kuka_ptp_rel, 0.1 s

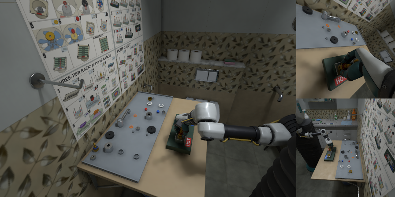R joints -2 4 97 -29 -77 64, 398 -340 85, 1 0 -100, 49 -87 0, 23, tips 14 27 124, 24 65 126, 6 66 126, -10 43 56, -22 42 51. Torso joints 448. Base. Camera 497 196 638, 9 -83 -55, -100 -8 -3

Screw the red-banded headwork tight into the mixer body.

PTP_REL {A1 -1.36, A2 1.38, A3 1.55, A4 3.26, A5 2.59, A6 -4.89}
GRIP(31.7)
SET_thumb({thumb_x -0.1, thumb_y -1.3, thumb_z 0.1})
SET_index({index_x 0.1, index_y 1.1, index_z 0.1})
SET_middle({middle_x 0.0, middle_y 1.2, middle_z 0.1})
